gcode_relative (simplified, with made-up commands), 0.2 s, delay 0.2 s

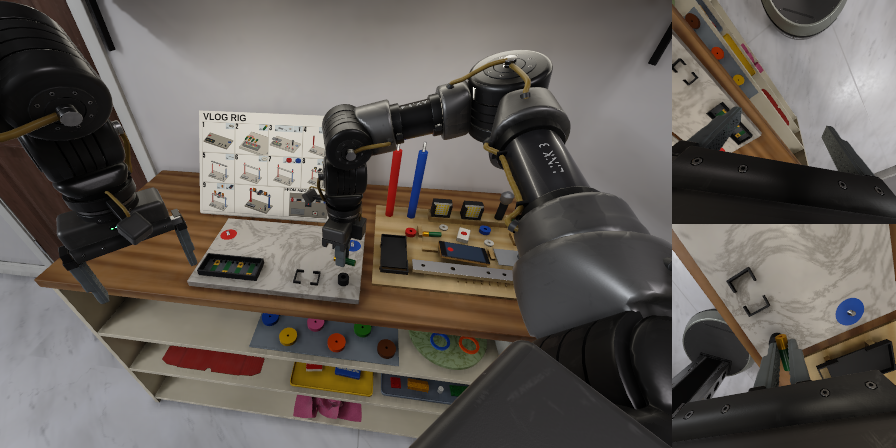R 497 -346 82, -1 1 -100, 53 -85 -1, 13. L 527 -7 226, 0 0 -100, 0 100 0, 110. Base. Head -36 39. Camera 119 -52 566, 63 -46 -63, -59 -81 0

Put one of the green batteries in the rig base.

T1 G91 G1 X27.9 Y30.4 Z-0.1 A-0.2 B0.0 C-12.2 S0.0
